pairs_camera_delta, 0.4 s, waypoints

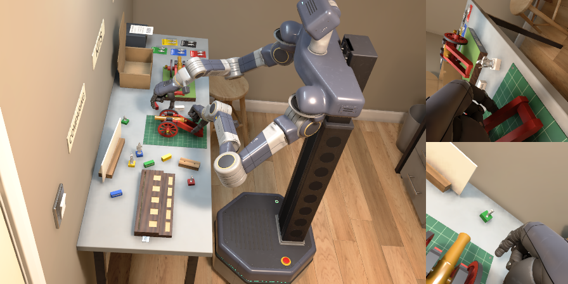R -213 -146 1927, -16 72 68, -99 -12 -10, 33, tips 17 14 125, 15 79 126, 7 44 75, -10 40 66, -21 39 59. L -83 -64 1919, -59 59 55, 1 69 -72, 26, tips 17 -19 124, 17 -74 125, 7 -45 63, -10 -43 56, -22 -42 51. Base. Camera 2138, 12 -72 -69

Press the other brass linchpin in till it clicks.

R: position x=+2 y=-10 z=-10 rotation rx=+0.0 ry=-0.6 rz=+0.8 grip=-1 thumb thumb_x=-2 thumb_y=+1 thumb_z=+0 index index_x=+0 index_y=+0 index_z=+0 middle middle_x=+0 middle_y=+0 middle_z=+0 ring ring_x=+0 ring_y=+0 ring_z=+0 little little_x=-1 little_y=+0 little_z=+0 | L: position x=-1 y=+4 z=+3 rotation rx=-0.2 ry=+0.0 rz=-0.3 grip=-15 thumb thumb_x=+7 thumb_y=-39 thumb_z=-14 index index_x=+4 index_y=+39 index_z=-16 middle middle_x=+0 middle_y=+0 middle_z=+0 ring ring_x=+0 ring_y=+0 ring_z=+0 little little_x=+1 little_y=+1 little_z=+1 | base forward=+0 left=+0 turn_left=+0.0
